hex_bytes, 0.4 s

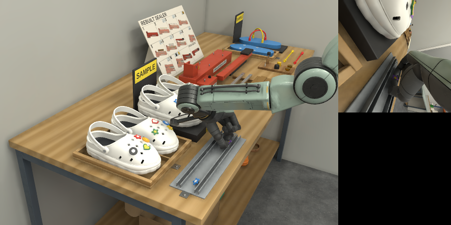R 219 661 1022, 50 85 -19, 41 -4 91, 5, tips 23 37 128, 24 70 130, 8 52 81, -14 49 72. Base. Camera 644, 1 47 88, 100 -2 0

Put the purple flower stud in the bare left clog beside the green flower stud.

7CC7FA7B6800800800FC980480C7FC800800800800800800800800800800800800
